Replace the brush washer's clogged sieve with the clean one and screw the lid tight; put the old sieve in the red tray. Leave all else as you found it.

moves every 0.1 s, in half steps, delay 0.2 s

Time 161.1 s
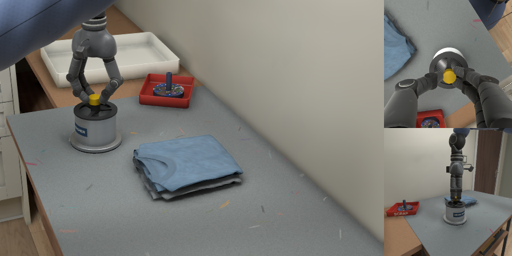C529 R449664585500600500403500526020t500479675i515521677m485522677e487546487

hold
hold
hold
R497506500501502499500
R497512500501504499500
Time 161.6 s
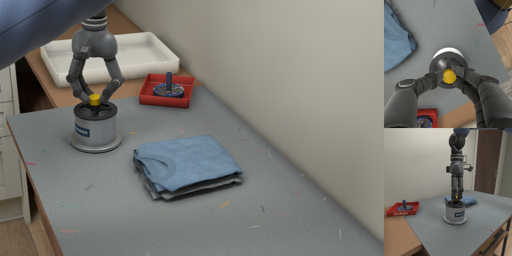C529 R449664585499600500403499522020t500479675i515521677m485522677e487546487

R497516500499508499500
R497520500499514499500
R499520499500524500500
R497520497500534500500
R497520497499540501500e507516504
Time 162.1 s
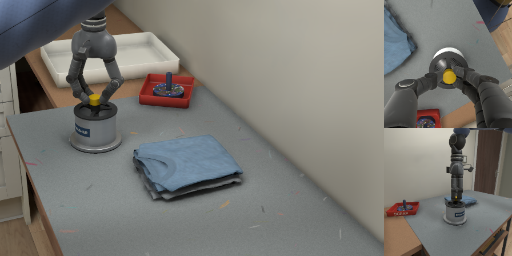C529 R449664585500600501405500530019t500479675i515520677m485522677e488548487

R499520499497538500500
R497520497499526499500
R497520497
hold
R497520497499504501500
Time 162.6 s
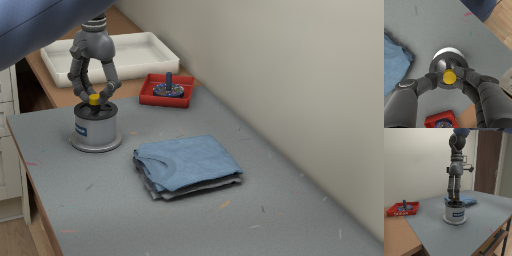C529 R449664585501600501415500553019t500479675i515520677m485522677e488548488

hold
R497518497499502501500t500521491i500484494m500482494
R497512497500494500500t500507498i500494499m500493499
R497506497499488499500t500499500i500501500m500501500
R497504497499490499500t500498500i500502500m500502500
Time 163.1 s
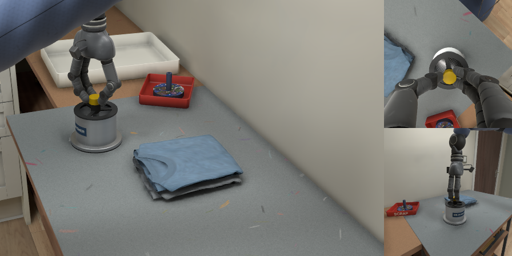C529 R449664585500600501415499552020t500479675i515520677m485523677e488548487

R497504497t500497500i500503500m500503500
R497500497t500496500i500503500m500503500
R496494499t500486501i500514501m500513501
R496472499t500479501i500525501m500523500
R496450499501500499500t500474501i500528501m500526500
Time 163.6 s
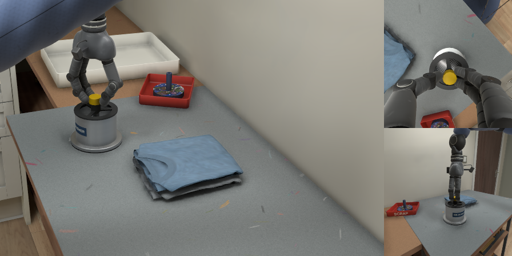C529 R449665584500600500411500546027t500475675i515523677m485526678e488548487

R492428491511496492500t500479500i500521500m500519500e489466455
R486418483521492485500e489460429
R483420477527490482500e490466419
R483430477528490480500t500498500e495476421
R483440477527490479500e496482425
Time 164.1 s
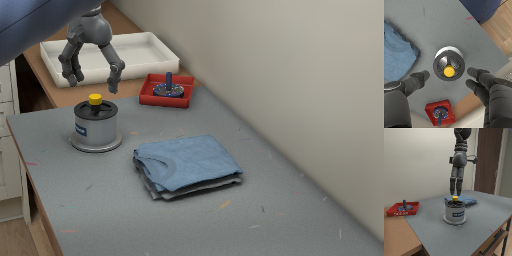C529 R448649582507599511410502543088t500444676i515554678m485555678e485539474

R483444480528490478500e493484431
R482450482527490479500
R485454482523492480500
R487466484517494486500
R492478491511496492500
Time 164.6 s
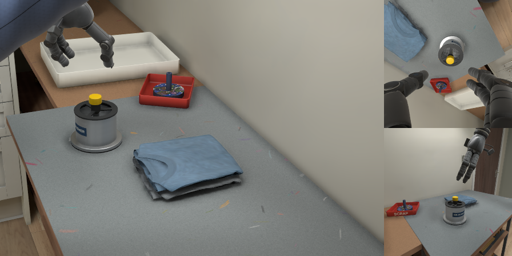C529 R444634577524590537407509536089t500443676i515555678m485555678e482534458

R494488497506498494500
hold
R494498500
hold
hold
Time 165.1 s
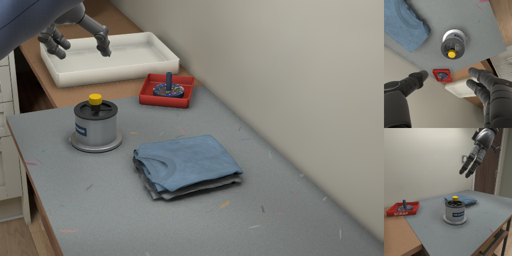C529 R443630576529585544407513535089t500443676i515555678m485555678e482533455

hold
hold
R497498500
hold
hold
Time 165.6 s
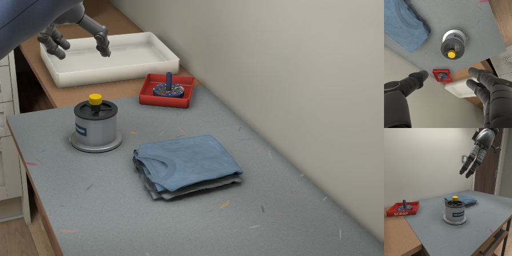C529 R443630576528585544407513535089t500443676i515555678m485555678e482533455

hold
hold
hold
hold
hold
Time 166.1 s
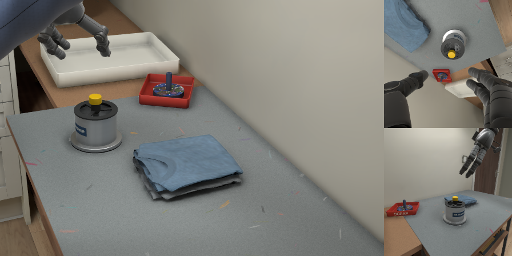C529 R443630576528585544407513535089t500443676i515555678m485555678e482533455

done
